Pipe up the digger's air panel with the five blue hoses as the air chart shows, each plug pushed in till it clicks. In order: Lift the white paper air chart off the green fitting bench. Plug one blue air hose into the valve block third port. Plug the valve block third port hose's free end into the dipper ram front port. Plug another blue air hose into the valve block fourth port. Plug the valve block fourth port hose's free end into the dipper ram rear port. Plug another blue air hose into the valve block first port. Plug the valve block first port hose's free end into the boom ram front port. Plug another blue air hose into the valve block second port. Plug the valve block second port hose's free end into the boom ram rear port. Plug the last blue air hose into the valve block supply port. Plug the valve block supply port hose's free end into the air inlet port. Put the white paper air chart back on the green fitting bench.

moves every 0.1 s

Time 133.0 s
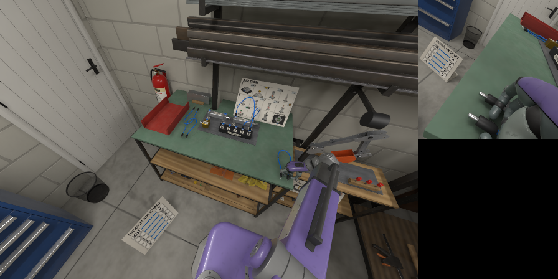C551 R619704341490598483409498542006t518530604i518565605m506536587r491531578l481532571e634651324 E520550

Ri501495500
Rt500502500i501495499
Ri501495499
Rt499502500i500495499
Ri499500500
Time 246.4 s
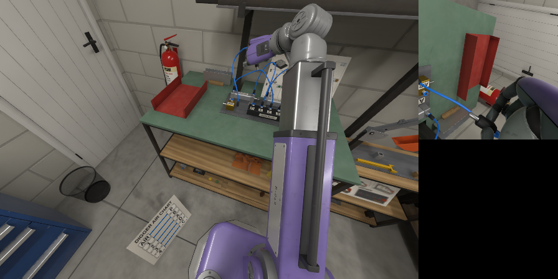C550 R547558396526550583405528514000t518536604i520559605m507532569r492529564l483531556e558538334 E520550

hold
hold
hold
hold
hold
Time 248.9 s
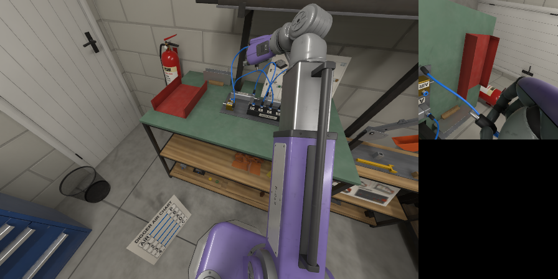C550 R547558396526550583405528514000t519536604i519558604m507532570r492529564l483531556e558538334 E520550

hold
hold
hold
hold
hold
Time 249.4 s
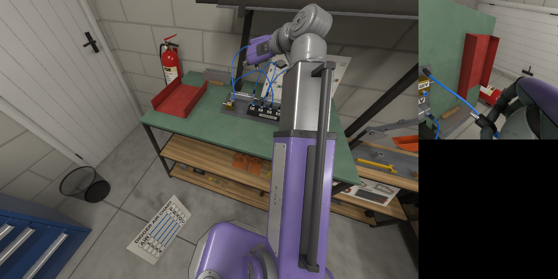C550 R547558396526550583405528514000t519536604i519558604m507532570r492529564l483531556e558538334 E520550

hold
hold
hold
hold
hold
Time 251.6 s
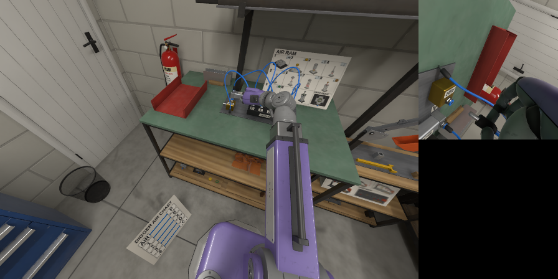C550 R553605408519530593402514516000t518536604i519558604m507532570r492529564l483531556e565587334 E520550

R525534521510513505500
R524525526508518504500
R522518531508521503500
R521514533508522502500
R518510531506519502500
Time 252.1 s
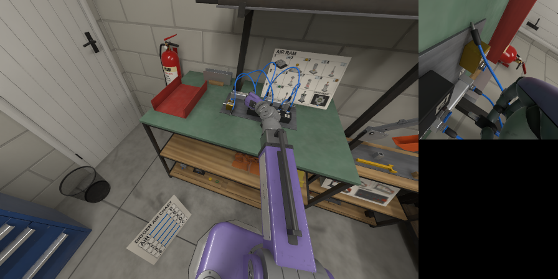C550 R566617423549519585413503549000t518536604i519558604m507532570r492529564l483531556e564605341 E520550

R514507526505515501500
R509504518504510501500
R506501510502506500500
R503499504t502517488i504483487
Rt501512492i503486491m500500499l501500500
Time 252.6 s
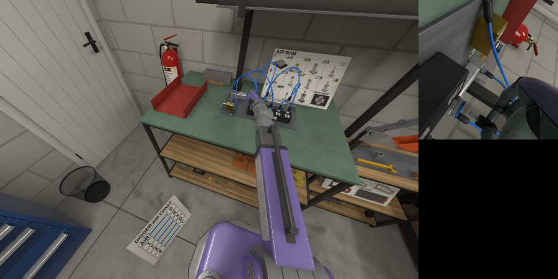C550 R570619430559516579420501560000t518536604i519558604m507532570r492529564l483531556e561609349 E520550

Rt500507495i502490494r500500498
hold
Rr500500499l500500501
hold
hold
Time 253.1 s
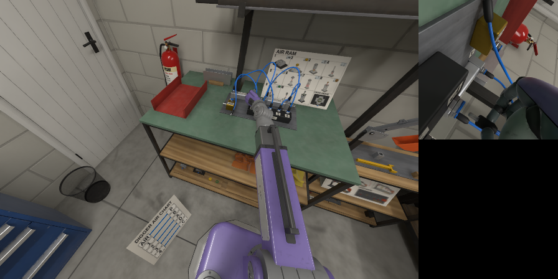C550 R570619430559516579420501560000t517536604i519558604m507532569r492529563l483531556e561609349 E520550

hold
hold
hold
hold
hold
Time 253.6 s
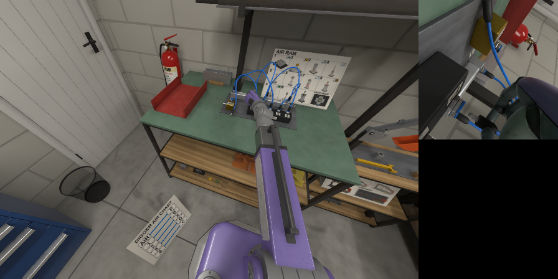C550 R570619430559516579420501560000t517536604i519558604m507532569r492529563l483531556e561609349 E520550

hold
hold
hold
hold
hold
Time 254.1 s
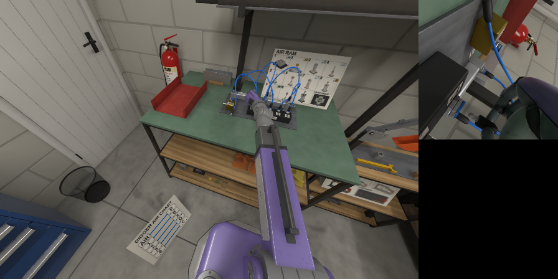C550 R570619430559516579420501560000t517536604i519558604m507532569r492529563l483531556e561609349 E520550

hold
R501499499501500501500
R501502499502500503500
R502504499503500505500
R502506499503500504500
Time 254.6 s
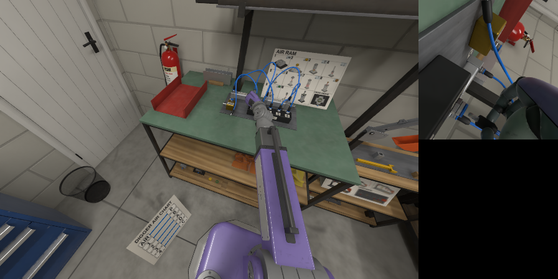C550 R571621430559516579420495560000t517536604i519558604m507532569r492529563l483531556e561611349 E520550

R502506499502500502500
R501506499501500501500
R500504500
R501502500t501509494i502489493m500500501l501500501
R501501499t502511493i503487492
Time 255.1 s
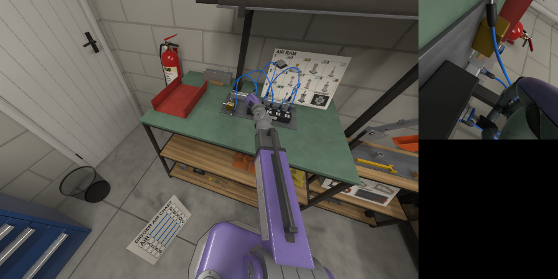C550 R571623430559516579420493560000t517536604i519558604m507532569r492529563l483531556e561614349 E520550

Rt503513491i504485490
Rt503515490i504483488
Rt503517489i504482487
Rt504518487i505481485
hold
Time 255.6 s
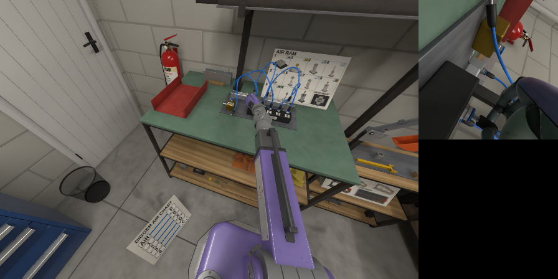C550 R571623430559516579420493560000t517536604i519558604m507532570r492529563l483531556e561614349 E520550

hold
R500502498
R499504497
R500506498
R501506499
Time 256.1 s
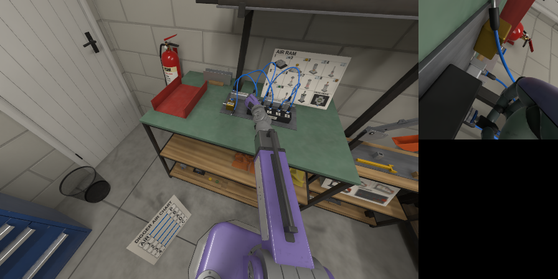C550 R571624430559516579420493560000t517537604i519558604m507532570r492529563l483531556e561615349 E520550

R501506499
R501507499
R501508500
R501507500
R501506500
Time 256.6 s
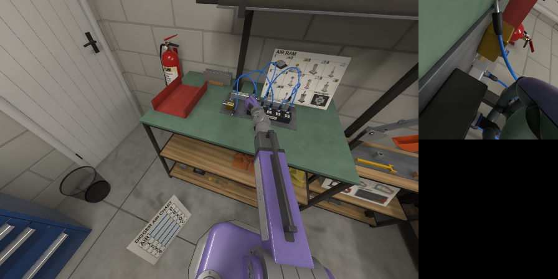C550 R571626430559516579420493560000t515537604i519558604m507532570r492529563l483531556e561617349 E520550

R501506500
R501506500
hold
R501502501
R501498501
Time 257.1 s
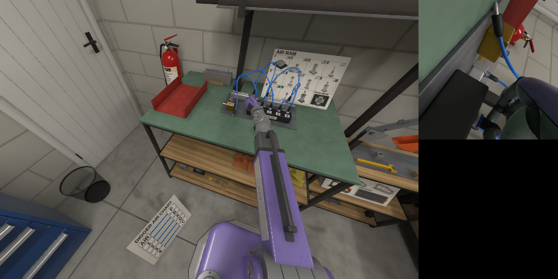C550 R571626430559516579420493560000t515537604i519558604m507532570r492529563l483531556e561617349 E520550

R501497501
R501497500
R501497500
hold
Rt502518487
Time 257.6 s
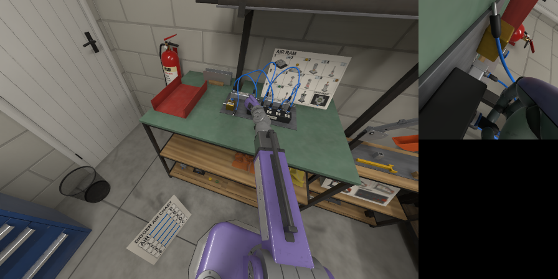C550 R570626429559516579420494560000t517537604i519558603m507532570r492529563l483531556e561616348 E520550

hold
hold
hold
hold
hold
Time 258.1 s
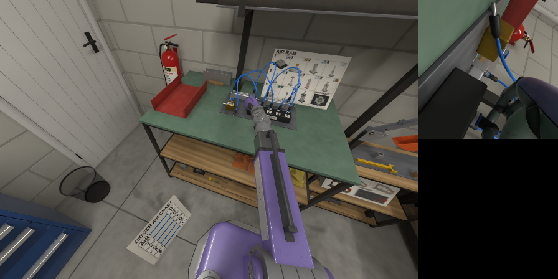C550 R572622430558516580420493560000t516537604i519558603m507532570r492529563l483531556e563613349 E520550

hold
hold
hold
hold
hold
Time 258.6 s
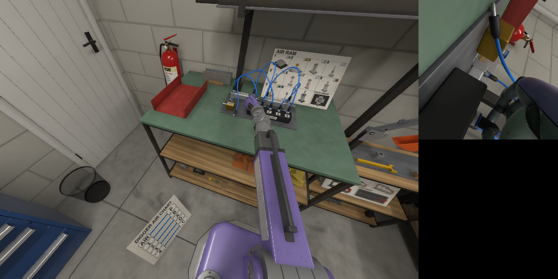C550 R572622430558516580420493560000t516537604i519558603m507532570r492529563l483531556e563613349 E520550

R501499499
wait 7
Rt502516490i503485489
Rt501506496i501494496
Rt500499500i499500500r500501500l499500500
Ri499500500r500499500l500499500
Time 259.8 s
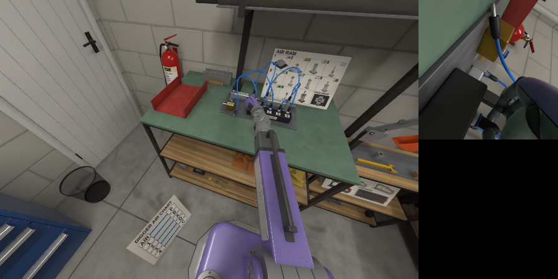C550 R570626429559516580420493560000t516536604i519559604m507532570r492529564l483531556e561617348 E520550

Rt500499500i500500499r500500499l501500500
Rt500499500i500500499r500500499l501500500
Rt500497500i500502500r500501500
Rt500493501i499506501m500500503r500500503l500500502
Rt501493501i499507501m500499507r499500503l500500508
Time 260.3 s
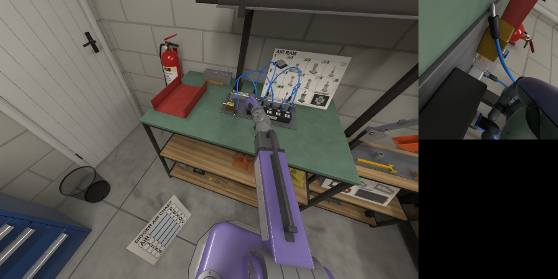C550 R570626430559516579420493560000t516532605i518563604m507532571r493529564l483531556e561617348 E520550

Rt501497499i499504501m500502510r499501508l500500507
Rt502500499m500502507l500501509
Ri500499500m500502506l500501507
Rt501501500i500499500r500501503l500501505
Rm500501503r500501503l500502504
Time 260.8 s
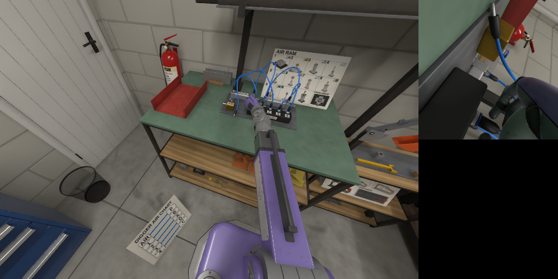C550 R570626430559516580420493560006t518529604i518566605m507534582r492530574l482531567e561617348 E520550

Rm500501503r499501503l500501502
Rm500501503r499501503l500501502
Rm499501503l500501502
R499497497m499501502r500500501
R496496494m500502502
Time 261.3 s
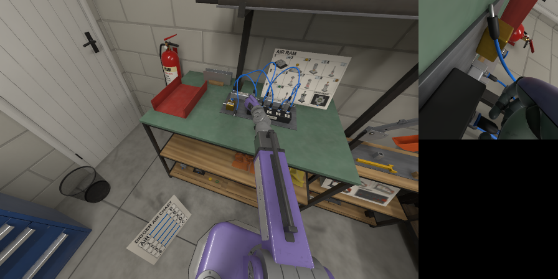C550 R570625429559516580420493560006t518530604i518566605m506535586r491532578l481533570e561616348 E520550

R493494490500500501500l501500501
R490493485498499501500
R487493481493495504500
R486494478487492507500
R486496472479489510500
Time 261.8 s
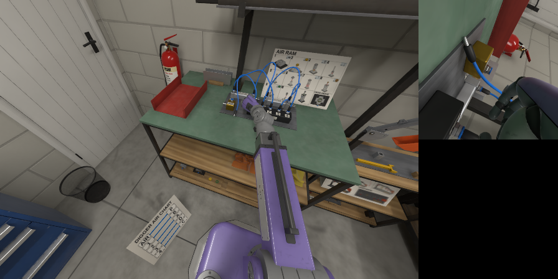C550 R563623420550531581416495554007t518530604i518566605m507537587r491531579l482532571e559610341 E520550

R486497465472487512500
R489496460471487512500
R492495460473488511500
R495495468479491508500
R498495478486495505500
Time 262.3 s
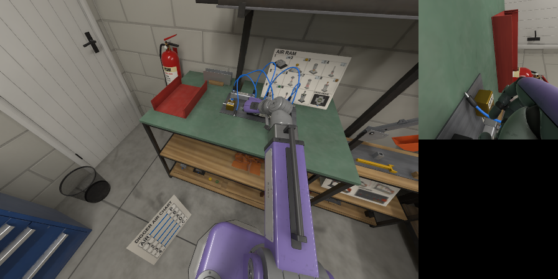C550 R557623401526571565407500537007t518530604i518566605m507537587r491531579l482532571e566592336 E520550

R499497489493497503500
hold
hold
R498500506497500502500t500498500i500501500
R494500513495500505500i500502500
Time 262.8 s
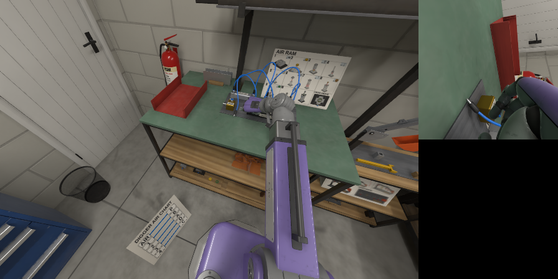C550 R555623401522576561407499536008t518529604i518567605m507537587r491531579l482532571e567590338 E520550

R489502525491500509500
R485503534488500512500
R482503539486500513500
R482502537486500513500
R487502528489500510500
